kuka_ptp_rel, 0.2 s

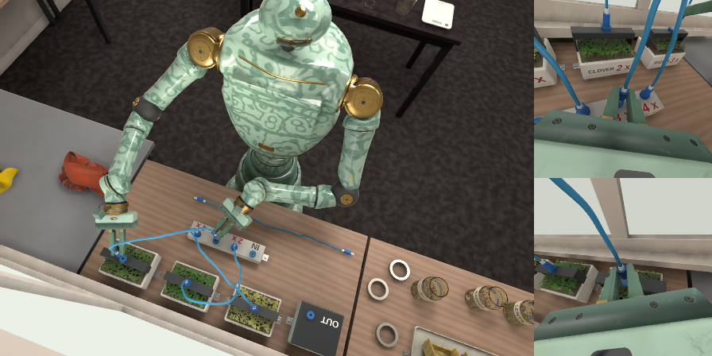R joints 35 38 -27 79 68 -40 -5, 654 -307 168, 81 32 -50, 37 -93 0, 14. L joints 41 17 -80 97 1 -64 85, 479 -54 101, 77 -40 -50, -46 -89 -1, 14. Torso joints 383. Base. Camera 747 139 1226, -43 -8 -90, -34 94 7

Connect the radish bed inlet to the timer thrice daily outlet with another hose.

R: PTP_REL {A1 0.08, A2 -0.16, A3 -0.06, A4 -0.21, A5 -0.05, A6 0.09, A7 -0.12}
R: GRIP(0.2)
L: PTP_REL {A1 -0.01, A2 -0.05, A3 -0.04, A4 -0.18, A5 -0.12, A6 0.14, A7 0.04}
L: GRIP(0.0)
